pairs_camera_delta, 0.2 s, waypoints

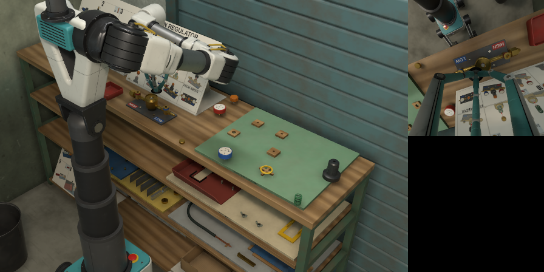R -184 -187 1968, 0 81 59, 6 -58 81, 10, tips 0 -11 198, 9 6 199, -9 6 199. Base. Camera 1971, 1 -81 -59

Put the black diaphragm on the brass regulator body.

position x=-24 y=+9 z=+22 rotation rx=+0.4 ry=-0.6 rz=+0.0 grip=-10 thumb thumb_x=+0 thumb_y=+9 thumb_z=-3 index index_x=-13 index_y=-8 index_z=-5 middle middle_x=+12 middle_y=-7 middle_z=-5 | base forward=+0 left=+0 turn_left=+0.0
